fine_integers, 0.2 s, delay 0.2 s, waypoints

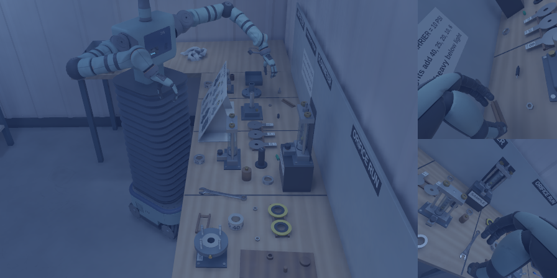R 470 -348 383, 0 0 -100, 94 34 0, 40, tips 12 13 104, 20 65 105, 5 66 105. L 471 458 174, 0 -1 -100, -97 24 0, 36, tips 13 -15 104, 20 -63 105, 5 -63 105. Base. Camera 1524 -1340 1148, -54 63 -56, 78 63 -4
47005,-34770,38279,-17963,-25741,27,4021,1247,1263,10416,2034,6526,10496,521,6562,10531,47066,45831,17407,19315,-24689,108,3613,1318,-1467,10430,1985,-6331,10533,531,-6349,10491,0,0,0

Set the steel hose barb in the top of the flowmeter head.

46994,-34775,38278,-17964,-25740,30,4045,1203,1103,10412,2111,6557,10491,524,6549,10530,47301,49507,14715,22787,-21644,142,3599,1370,-1462,10425,1992,-6252,10530,511,-6428,10491,2,53,-1
